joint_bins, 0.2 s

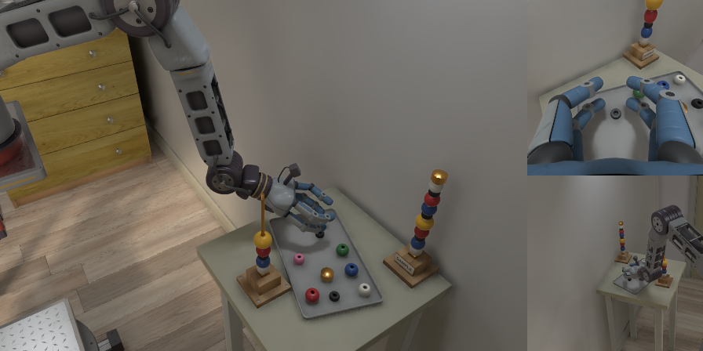R joints 35 68 101 0 -51 90, 798 -425 78, 73 -50 -47, -57 -82 0, 32, tips 18 -24 147, 18 24 147, -18 25 147, -18 -24 147. Torso joints 552. Camera 297 -957 761, 42 66 -62, 84 -54 0

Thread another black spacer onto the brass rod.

128 130 127 129 127 127 64 128 128 128 128 128 128 128 128 128 128 128 128 128
